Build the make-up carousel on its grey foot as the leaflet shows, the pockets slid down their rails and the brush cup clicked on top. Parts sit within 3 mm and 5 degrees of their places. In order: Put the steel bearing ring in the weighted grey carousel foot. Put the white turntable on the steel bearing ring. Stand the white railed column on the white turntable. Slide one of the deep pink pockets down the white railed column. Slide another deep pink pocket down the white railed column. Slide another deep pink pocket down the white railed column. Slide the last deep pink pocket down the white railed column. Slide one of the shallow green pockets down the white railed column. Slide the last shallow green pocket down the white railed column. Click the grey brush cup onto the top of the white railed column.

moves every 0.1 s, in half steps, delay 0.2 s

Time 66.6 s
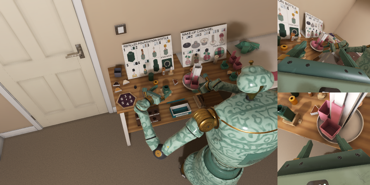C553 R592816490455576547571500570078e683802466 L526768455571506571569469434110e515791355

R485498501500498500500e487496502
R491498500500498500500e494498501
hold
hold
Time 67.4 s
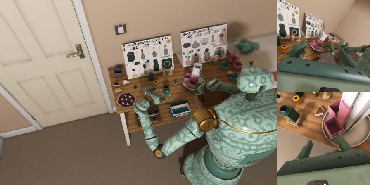C553 R588815489454576546570499571078e681802465 L526768455571506571569469434110e515791355

R581470509
R593486534
R596498552e600488503
R596506561e602484498
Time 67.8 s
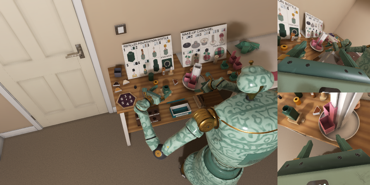C553 R601809489454576546570499571078e694801467 L526768455571506571569469434110e515791355

R597506563500502500500e602480493
R597506563501506502500e595478488
R597504563503512501500e588478480
R597504563505516502500e580476476
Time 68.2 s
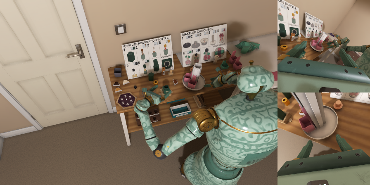C553 R624810503454576547571500570078e715797465 L526768455571506571569469434110e515792355

R598504565505518502500e574476474
R598504565505520502500e567476473
R596504566506522504500e562476471
R597504563506522504500e555474472
